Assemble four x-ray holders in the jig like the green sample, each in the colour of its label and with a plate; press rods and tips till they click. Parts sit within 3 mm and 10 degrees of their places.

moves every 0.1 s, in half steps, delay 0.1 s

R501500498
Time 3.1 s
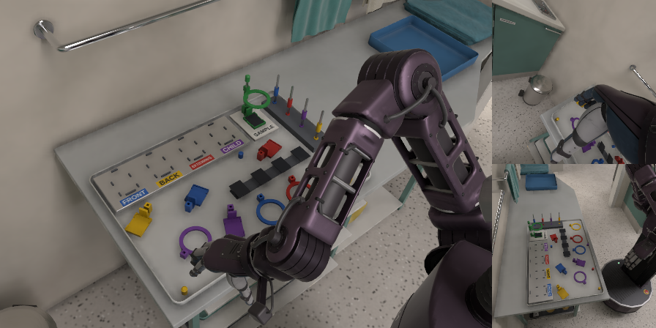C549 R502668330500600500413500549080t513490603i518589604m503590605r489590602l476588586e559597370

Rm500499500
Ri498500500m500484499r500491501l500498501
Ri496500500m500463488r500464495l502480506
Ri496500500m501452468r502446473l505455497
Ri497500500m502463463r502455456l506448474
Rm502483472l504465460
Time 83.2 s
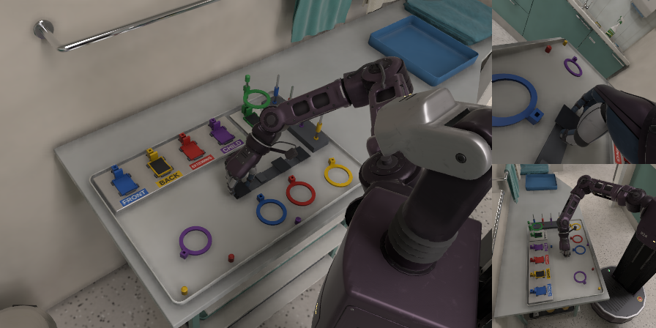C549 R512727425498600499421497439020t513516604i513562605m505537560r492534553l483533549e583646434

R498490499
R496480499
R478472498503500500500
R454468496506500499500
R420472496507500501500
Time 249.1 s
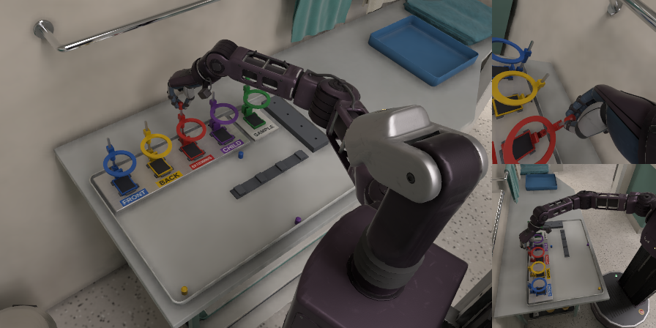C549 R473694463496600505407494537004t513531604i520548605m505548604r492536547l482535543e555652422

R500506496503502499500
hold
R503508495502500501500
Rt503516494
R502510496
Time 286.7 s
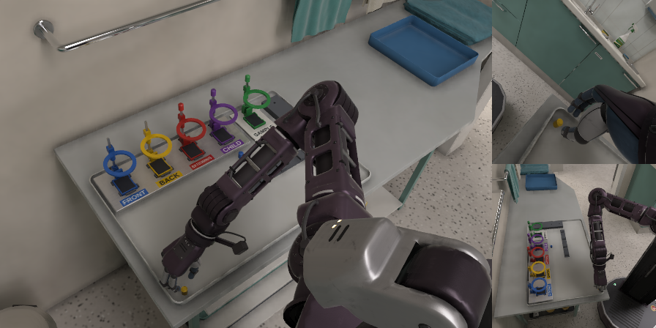C549 R483719356500600500421500439024t513521604i520558605m506558605r491534555l482533550e547638400

E499500
E483500
E455500
E425500
E409500
E415500
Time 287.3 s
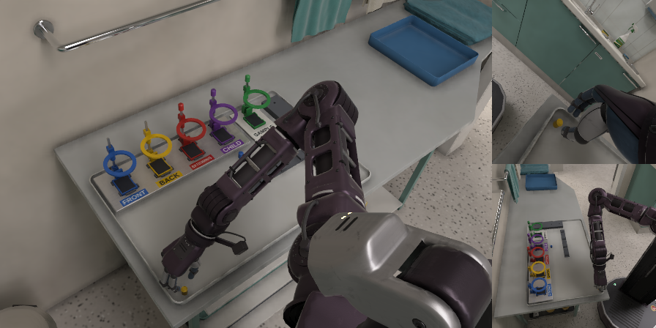C549 R483719357500600500421500439024t513521604i520558605m506558605r491534555l482533550e547638400

E441500
hold
hold
hold
hold
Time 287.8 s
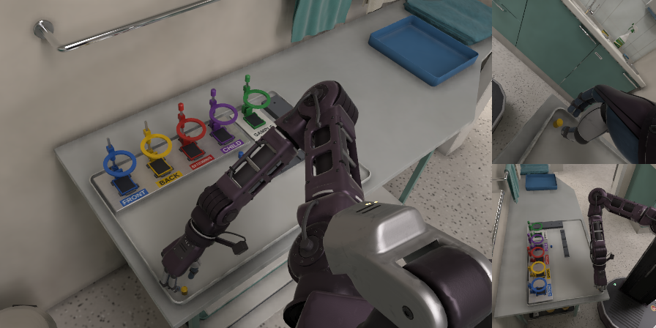C549 R483719357500600500421500439024t513521604i520558605m506558605r491534555l482533550e547638400

hold
hold
R501510494
R503518490
R502514492
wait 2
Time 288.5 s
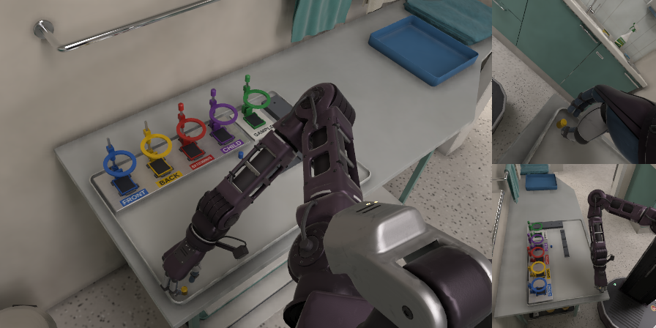C549 R483722356500600500421500439024t513521604i520558605m506558605r491534555l482533550e546639401

hold
R501514498
R501526498499498497500
R499528497
R498522499500500500500
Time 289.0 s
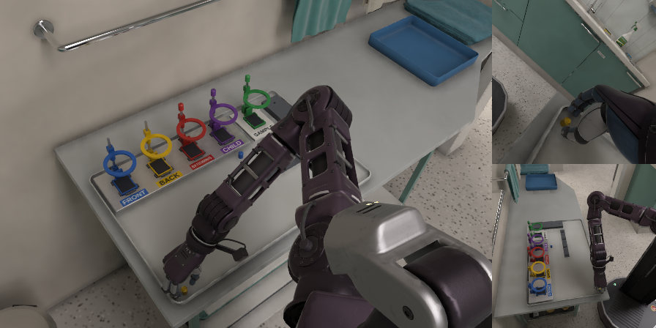C549 R483725356501600500422500438024t513521604i520558605m506558605r491534555l482533550e544641401

hold
hold
R500500496
hold
hold
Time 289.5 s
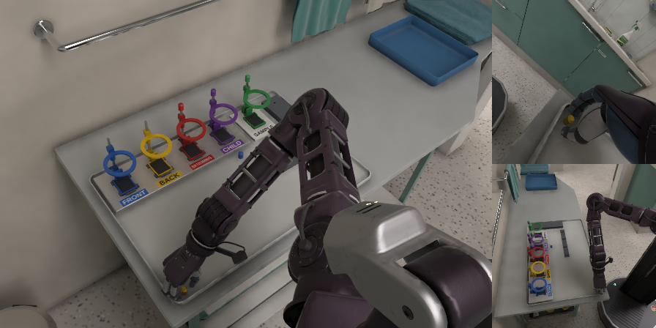C549 R483727356500600500421500438024t513521604i520558605m506558605r491534555l482533550e543643401

Rt500505500i500495500m500495500
hold
Ri500495500m500495500
Rt500504500i500495500m500495500
Rt500504500i500495500m500495500
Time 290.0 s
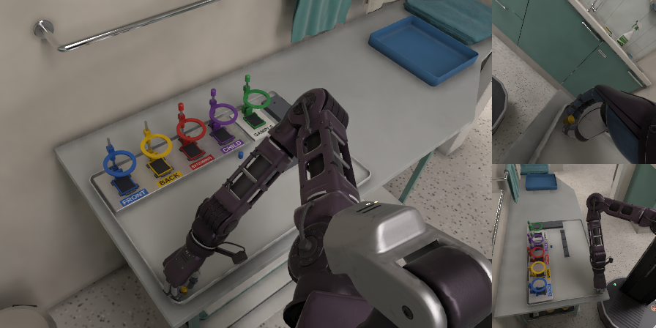C549 R483728356500600500421500438014t513526604i520553605m506553605r491534555l482533550e543643401

Rt500504500i500495500m500495500
Rt500504500i500494500m500495500
Rt500501499i500498499m500499499
Rt501509497i499496498m499496498r500500499l501500499
Rt502517494i498494497m499494496r500500497l501500498
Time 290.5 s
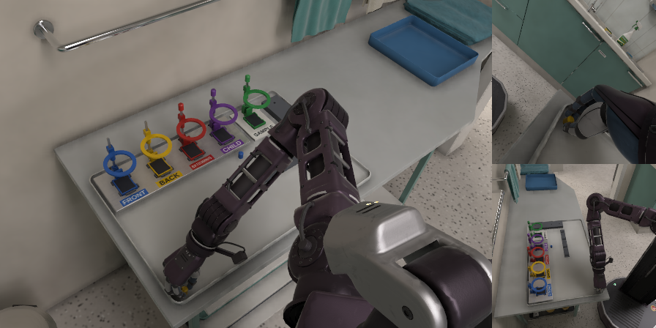C549 R483727356500600500421500438008t513527605i520548606m506549605r491534555l482533550e543643401

Rt502521492i498492497m499492496
Rt502518493i498491497l500500498
Ri498490496m500491496r500500498l500500498
Rt501516494r500500498
Rr500500498l501500498
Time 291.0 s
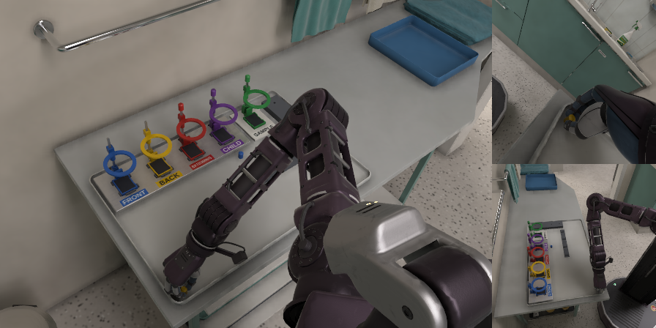C549 R483728356500600500421500438005t513531604i520548605m505548605r491534552l482533547e543643401

R501498498r500500498
R501490498
R499478502500502500500t501517493r500500498l500500498
R493464517500510500500
R484454537500518500500
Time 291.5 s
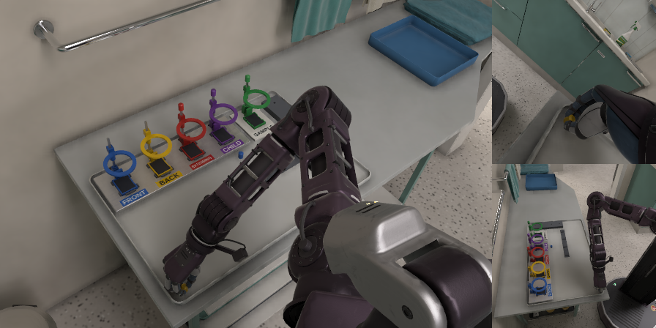C549 R483724356500600500420500439005t513530604i520548605m505548605r492533549l482533545e544641401

R477452563500532500500
R472456585501542498500r500501499l500501499
R466458597502548501500
R463458603502552501500
R465460602500552500500
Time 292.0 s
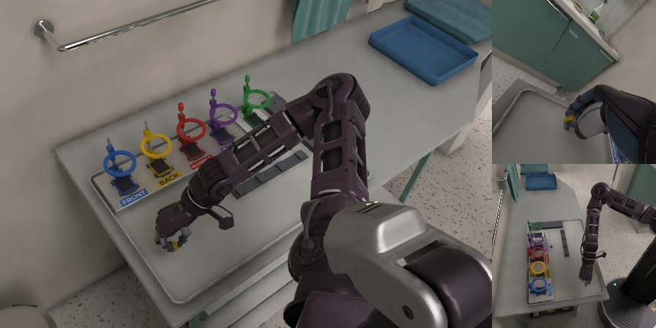C549 R476713377500600500405500470005t513531604i520548605m505548605r492534548l482534543e551633400

R464460604500552500500
R465460602502550501500r500501499l500501500
R464460604503552499500
R464460604503552499500
R464460604502552501500
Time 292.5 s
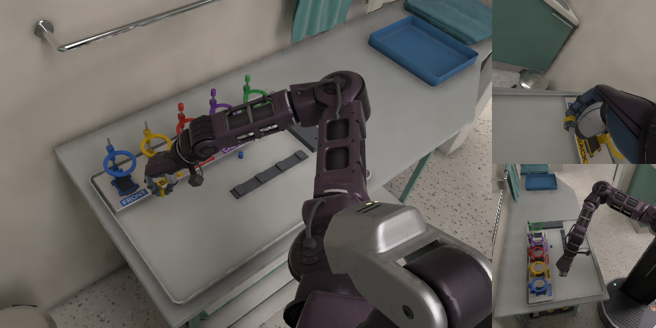C549 R467702404501600499401501516005t513531604i520548605m505548605r492535547l482535543e552631400

R464460604502552501500
R465460602503550499500
R464460601503550499500
R464462601503550499500
R467472591504548500500
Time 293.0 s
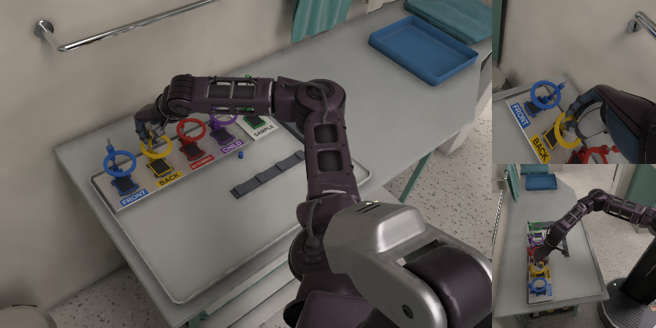C549 R458691432500600499419501559005t513531604i520548605m505548605r492535547l482535543e543637401

R472482578506542501500
R480494550506528501500
R488502526504516500500
R495504509
R500502500504502500500
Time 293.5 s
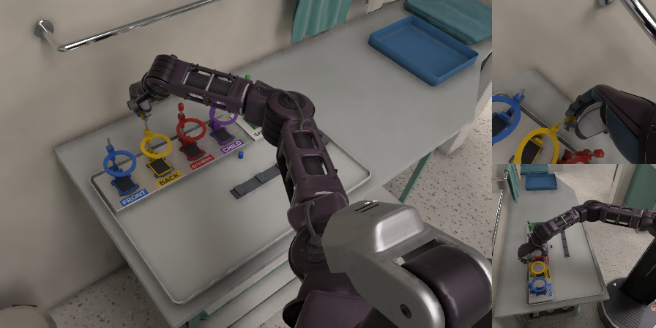C549 R452689447500600501438499579005t513531604i520548605m505548605r492535547l482535543e529644400

hold
hold
R501502498504500500500
R504508497506500501500
R504512497
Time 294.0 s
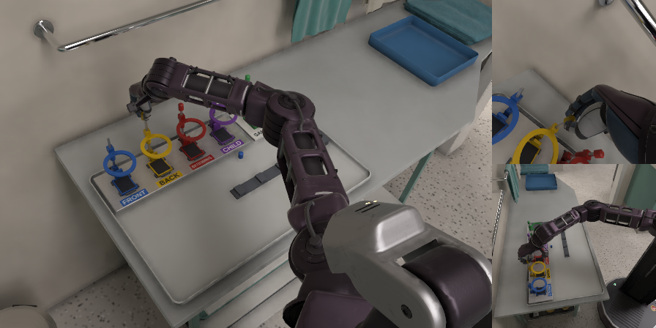C549 R452689447499600503438497579005t513531604i520548605m505548605r492535547l482535543e530645400

R502512496504500502500
R501512498
R501510498
hold
hold
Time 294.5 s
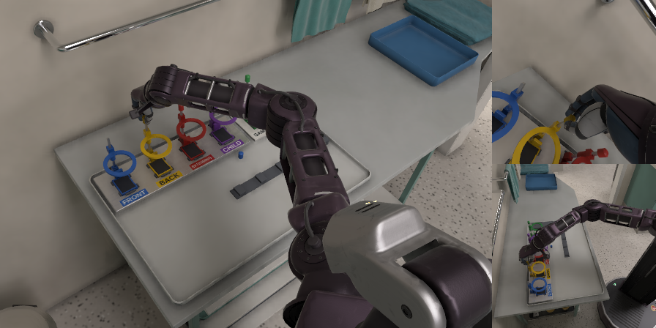C549 R453693447498600506438494579004t513531604i520548605m505549605r492535547l482535543e531645400

hold
R500504496511502501500
R502506492520500504500
R500506491517500502500
R500508496507500499500
R499510497t501515494m499490495r499501500
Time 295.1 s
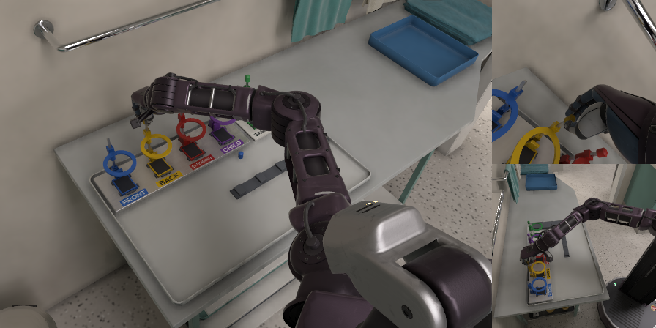C549 R453693447497599516439485578004t513531604i520548605m505549605r492535547l482535543e533645400

R500510496501500498500
hold
hold
R501506498497500501500
R501508498495500504500
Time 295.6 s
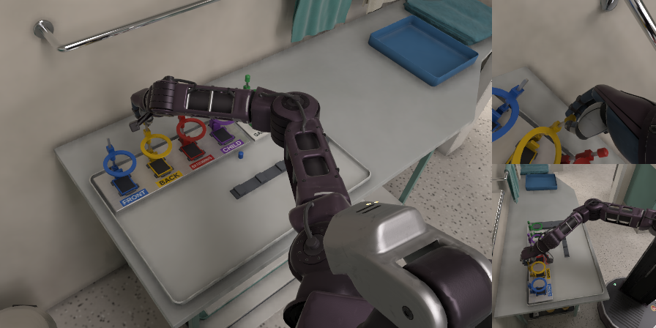C549 R453694447497598517439485578004t512531603i520548605m505549605r491536547l482535543e533645400

R503508499495500504500
R503508499496500503500
R501510498
hold
hold
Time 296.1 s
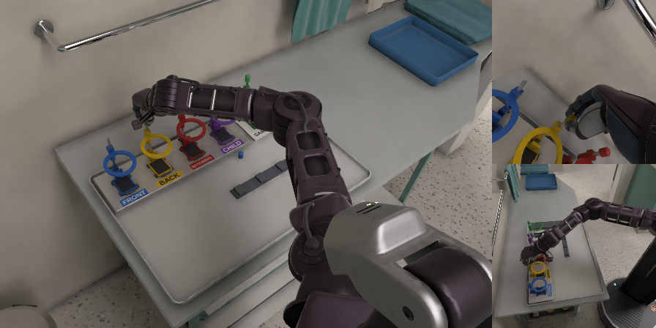C549 R453694447494599515439485578004t512532603i520548605m505549605r491536547l482535543e533645400

R501508498493500501500t503514495i498490496
R500508500487500502500
R500508500486500501500
R500508500487500502500
R501510498
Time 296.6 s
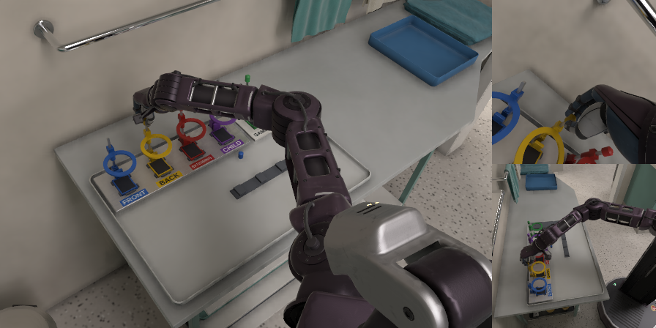C549 R453694447493599508440489579004t512531603i521547605m505549605r491536547l482535543e533645400

hold
hold
R499510497
hold
hold
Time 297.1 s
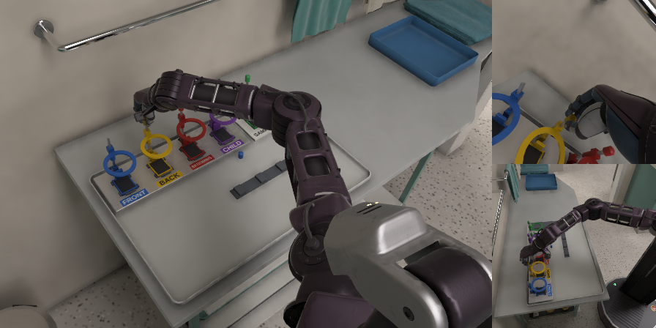C549 R453695447492600505440491579004t512531604i521547605m505548605r491536547l482535543e533645400

R499506497499500497500
R500504496500500496500
R499504497
R499506497e496498500
R500506496501500498500e495494502
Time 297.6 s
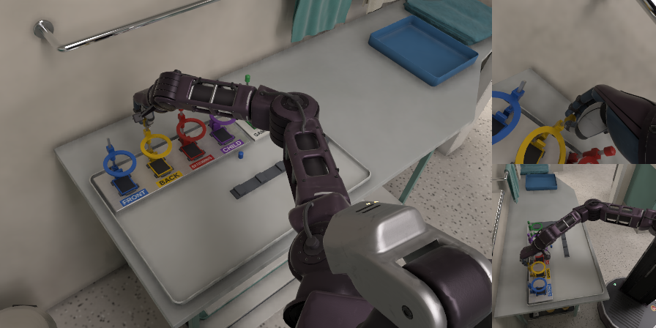C549 R453695447494600505440492579004t512531604i521547605m505548605r491536547l482535543e532645400

hold
R501508498
Ri497489496m500490495
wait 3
R500510496
hold
hold
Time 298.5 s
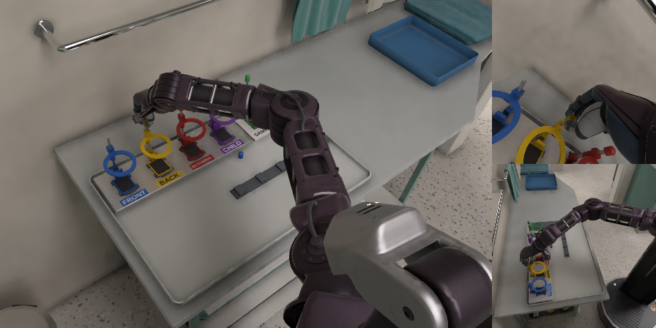C549 R453696447494600506440492579004t513531604i520547605m505548605r491536547l482535543e532644400

R499510497
hold
hold
R499504497
R500496496
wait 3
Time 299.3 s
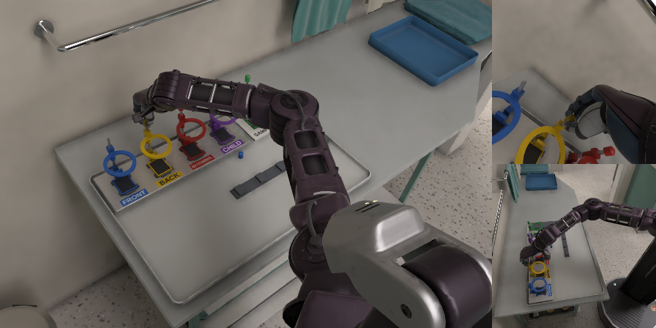C549 R453695447494600506440492579004t512531604i520547605m505548605r491536547l482535543e532644400

R501500498
R501502498
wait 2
R499502497498486499500
R501504498498470499500
R501504498500464500500
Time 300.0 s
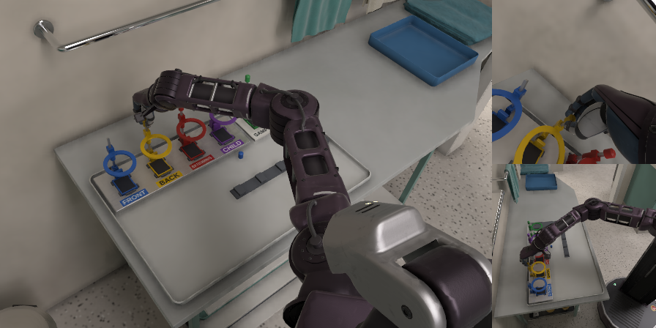C549 R453695447494600504434493575004t513531604i520547605m505548605r491536547l482535543e532644400

R502504496500464500500
R500504496500476500500
Ri497488494m500492496
hold
hold
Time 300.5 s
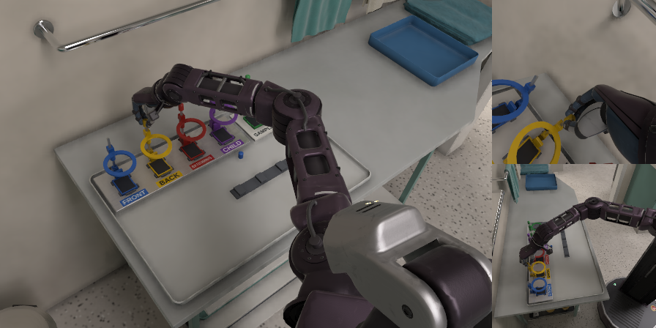C549 R453695447493600503421492561004t515530604i520548605m505547604r491536547l482535543e533644400

R500504496501486498500
R500504496501474498500
R500504496500480500500t499515494m499493496
hold
hold
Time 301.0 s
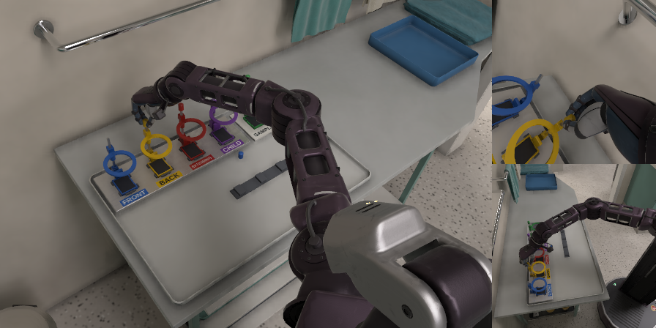C549 R453695447493600503414492551004t515531604i520548605m505547604r491536547l482535543e533644400

Rt498515494
R500504496498496499500
R499502497500488500500
R499502497500482500500
R500502496500484500500
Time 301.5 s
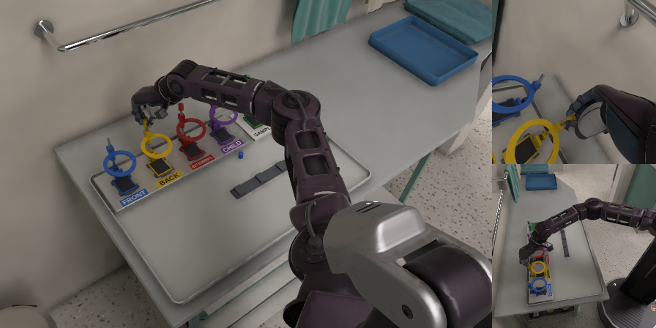C549 R453695447492600503412492546004t514531604i519548605m504547604r491536547l482535543e533644400

Rt498515494i498488495
hold
hold
Rt499507498i499494498m500496498
Rt501500500i499500500m500499500
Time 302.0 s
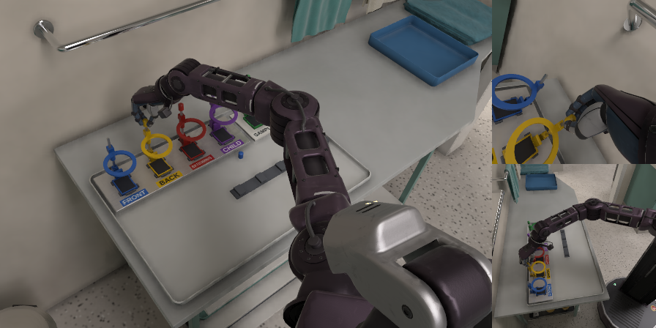C549 R453695447492600502409492542004t513531604i520548605m504547604r491536547l482535543e532644400

Rt501498500i500502500m500502500
Rt501496500i500504500m500504500
Rt500492500i500507500m500508500r500500501l500500501
Ri500508500m501509501r500499504l500498504
R501498498t499494501i500506500m501508501r500499503l500499503
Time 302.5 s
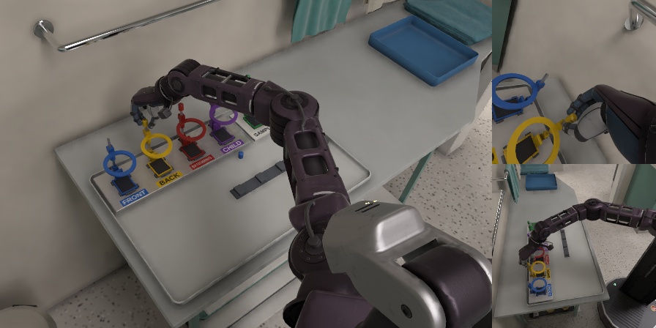C549 R453696447492600502409492541016t514525604i519554605m504553604r491536548l481535544e532644400

R501498498i500502500m501503500r500498505l501498504
Rt499499500m501500500l501499503
Rr500499504
Rr500500502
Rr500500502l500500501
Rl500500501
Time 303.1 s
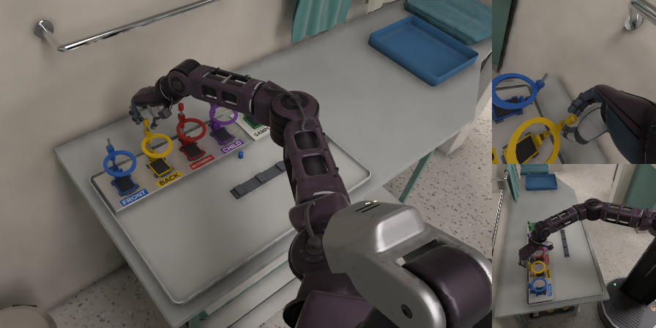C549 R453696447492600502409492541023t513521604i519558605m505557605r491534555l482533549e532644400

hold
hold
hold
R502498496
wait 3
R499488497
R501478498
R503464499498502495500
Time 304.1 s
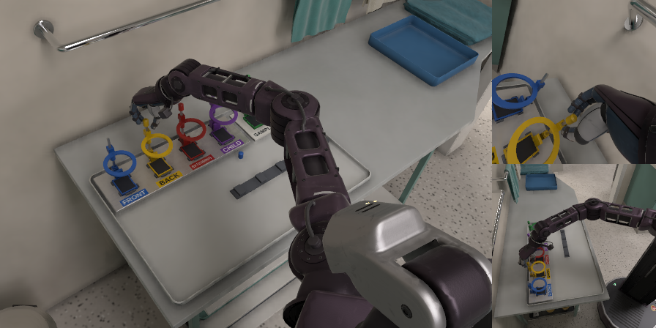C549 R453695447492600502409492542023t513521604i519558605m505557605r491534555l482533550e533644400

R508460498498506492500
R521468500496518491500
R538480502496530491500
R556492505497542494500
R568498505499550497500
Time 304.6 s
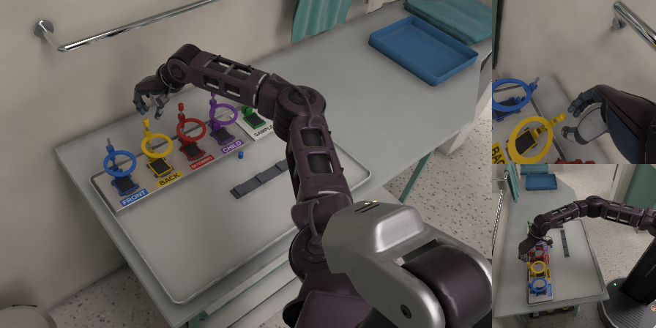C549 R458688448499600500415499553023t513521604i519558605m506557605r491534555l482533550e535641401

R574502506500554500500
R574502506500554500500
R572508505500554500500
R572512505500554500500
R574520506500554500500
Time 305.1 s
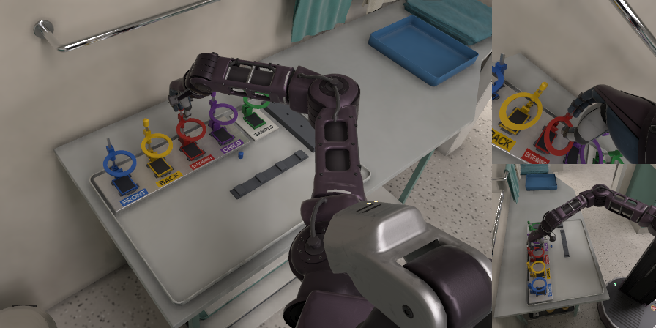C549 R477688450499600500448500586023t513521604i519558605m506557605r491534555l482533550e549633400

R571524507500554500500
R572528505501556498500
R572528505499554497500
R571530507498554499500
R569534508500552500500
